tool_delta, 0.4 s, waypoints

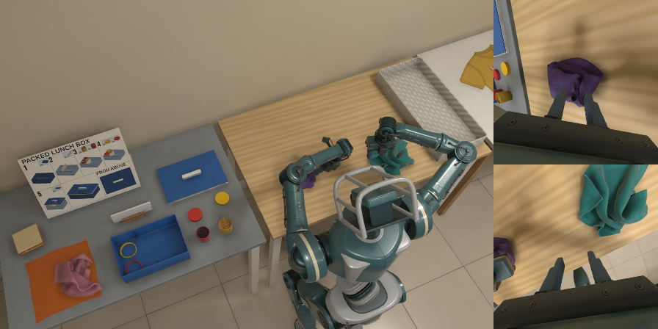R 534 1633 1062, 0 100 1, 100 0 10, 44. L 279 1735 1044, -52 85 -4, 85 52 5, 32. Base. Camera 2601, -1 85 53, 100 1 0

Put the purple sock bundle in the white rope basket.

R495397519499500502508 L499390517475500499502
